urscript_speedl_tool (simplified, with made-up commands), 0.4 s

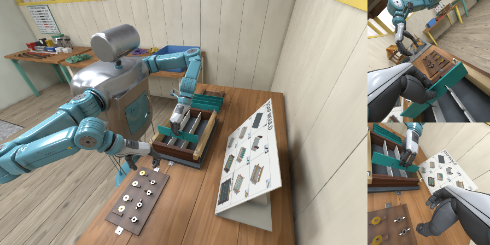R -173 488 377, 0 100 0, 97 0 22, 52, tips 15 13 124, 21 80 125, 4 80 125. L -69 539 602, -7 100 -5, 37 7 92, 0, tips 16 -38 124, 22 -52 126, 4 -53 125. Base. Camera 660, -4 63 78, 100 7 0

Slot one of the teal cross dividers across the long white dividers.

right: speedl(in_tool([0.000, 0.000, 0.000, 0.00, 0.00, 0.00]), a=5)
right: rq_move(117)
right: set_thumb([0.000, 0.000, 0.000])
right: set_index([0.000, 0.000, 0.000])
right: set_middle([0.000, 0.000, 0.000])
left: speedl(in_tool([-0.004, 0.001, 0.011, 0.00, -0.06, 0.00]), a=5)
left: rq_move(254)
left: set_thumb([0.000, 0.000, 0.000])
left: set_index([0.000, 0.000, 0.000])
left: set_middle([0.000, 0.000, 0.000])
set_base([0.000, 0.000, 0.000])
